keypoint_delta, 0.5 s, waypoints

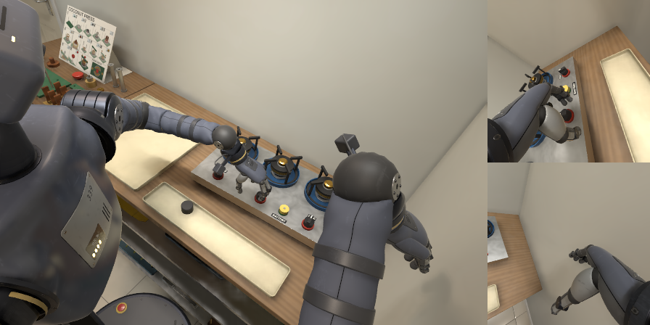R 270 439 244, 0 100 0, 100 0 6, 96, tips 15 -12 123, 21 106 124, 4 106 125, -13 107 122, -28 104 102. L 90 736 595, 0 100 0, -96 0 27, 55, tips 15 -12 124, 24 -82 126, 7 -82 125, -10 -40 66, -21 -39 60. Base. Camera 871, 6 71 70, 100 -9 0

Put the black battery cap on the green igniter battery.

R501500499 L300552514519499527478499471t500500500i500500500m500500500r500500500l500500499 B500500500
